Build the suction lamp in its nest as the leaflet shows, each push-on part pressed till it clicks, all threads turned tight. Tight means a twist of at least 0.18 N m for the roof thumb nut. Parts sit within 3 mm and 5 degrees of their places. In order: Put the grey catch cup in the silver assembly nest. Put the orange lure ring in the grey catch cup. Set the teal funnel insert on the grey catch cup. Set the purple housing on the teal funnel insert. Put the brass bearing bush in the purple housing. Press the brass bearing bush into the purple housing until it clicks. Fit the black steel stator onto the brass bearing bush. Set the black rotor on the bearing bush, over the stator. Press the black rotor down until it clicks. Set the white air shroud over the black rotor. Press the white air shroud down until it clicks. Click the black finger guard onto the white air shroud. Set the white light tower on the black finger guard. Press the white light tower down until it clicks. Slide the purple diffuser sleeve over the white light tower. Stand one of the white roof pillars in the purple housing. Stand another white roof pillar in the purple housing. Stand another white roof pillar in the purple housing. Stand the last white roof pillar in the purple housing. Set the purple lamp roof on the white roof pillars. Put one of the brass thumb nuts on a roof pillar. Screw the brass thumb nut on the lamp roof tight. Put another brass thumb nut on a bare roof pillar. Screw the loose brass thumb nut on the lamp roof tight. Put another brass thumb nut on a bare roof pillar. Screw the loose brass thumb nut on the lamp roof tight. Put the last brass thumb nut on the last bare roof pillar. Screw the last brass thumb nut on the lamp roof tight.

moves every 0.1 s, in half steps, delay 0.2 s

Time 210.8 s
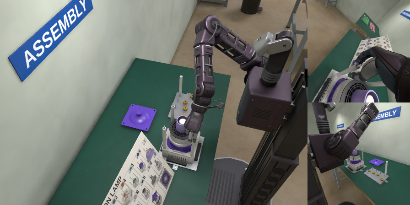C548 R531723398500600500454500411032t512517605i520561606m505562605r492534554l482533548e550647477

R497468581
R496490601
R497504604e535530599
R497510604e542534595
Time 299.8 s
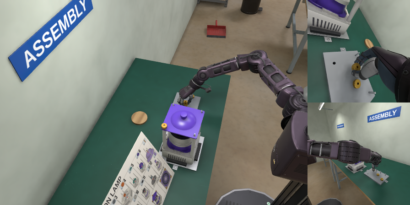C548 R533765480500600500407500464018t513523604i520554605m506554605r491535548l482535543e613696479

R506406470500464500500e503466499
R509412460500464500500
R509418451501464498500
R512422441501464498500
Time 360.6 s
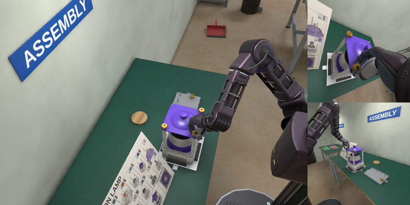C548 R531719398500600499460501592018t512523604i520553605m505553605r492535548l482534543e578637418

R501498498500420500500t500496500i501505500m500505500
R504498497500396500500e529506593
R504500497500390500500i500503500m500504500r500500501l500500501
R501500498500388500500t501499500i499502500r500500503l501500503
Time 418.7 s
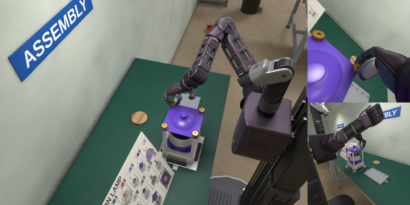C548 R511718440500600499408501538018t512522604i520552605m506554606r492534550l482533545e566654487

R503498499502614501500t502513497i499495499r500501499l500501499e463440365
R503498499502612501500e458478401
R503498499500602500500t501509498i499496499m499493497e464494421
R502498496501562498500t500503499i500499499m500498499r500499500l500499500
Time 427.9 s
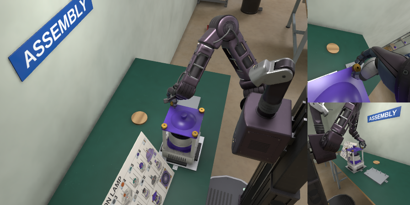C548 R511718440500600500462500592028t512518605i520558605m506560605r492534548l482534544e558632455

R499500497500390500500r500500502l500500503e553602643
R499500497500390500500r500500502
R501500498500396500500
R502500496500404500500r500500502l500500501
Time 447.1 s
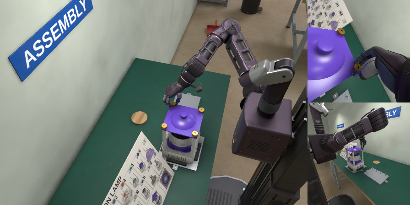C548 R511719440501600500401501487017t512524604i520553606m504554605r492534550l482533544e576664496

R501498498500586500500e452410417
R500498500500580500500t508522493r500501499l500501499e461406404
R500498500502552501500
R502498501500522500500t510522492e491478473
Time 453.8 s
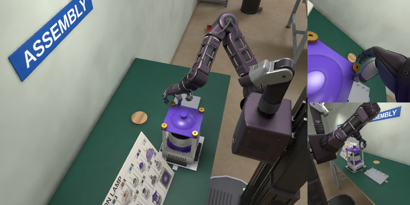C548 R511719440500600500409500541040t512513604i520565605m505566606r491534555l482533549e567649484

hold
hold
R499500497
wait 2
R500486496t500493500i500507500m500507499
R499470497t500481500i500519500m500519499
R502456501t501478499i500522499m500522500
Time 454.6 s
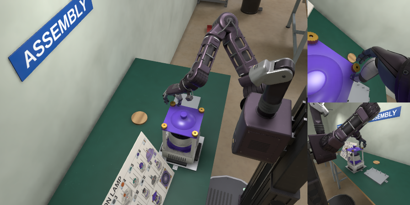C548 R511718440500600500409500541040t512513604i520565605m505566606r491534555l482533549e567649484

R505448507m500516500
R512448526
R519454547
R524466564e570522538
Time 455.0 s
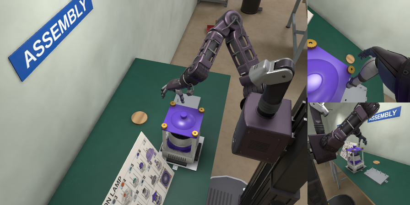C548 R511710441500600500409500541081t513492604i520587605m505587606r491534555l482533549e572647484

R525476571
R519484555
R512490533
R506496514
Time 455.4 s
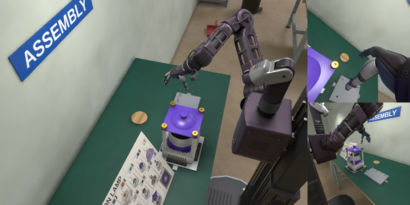C548 R516702454500600499409500541081t513490603i520589604m505589605r491534555l482533549e587651492

R501498503
hold
hold
hold
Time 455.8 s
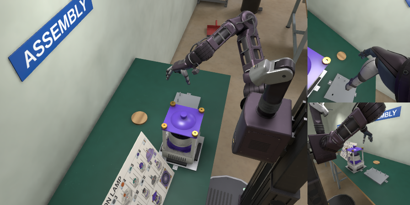C548 R518701459500600500409500541081t513490603i520589604m505589605r491534555l482533549e591654494

hold
hold
hold
hold
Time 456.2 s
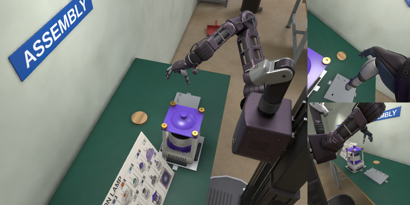C548 R518701459500600500409500541081t513490603i520589604m505589605r491534555l482533549e591654494

hold
hold
hold
hold
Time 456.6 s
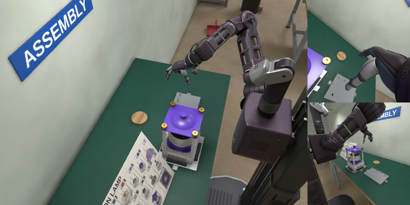C548 R518701459500600500409500541081t513490603i520589604m505589605r491534555l482533549e591654494

done
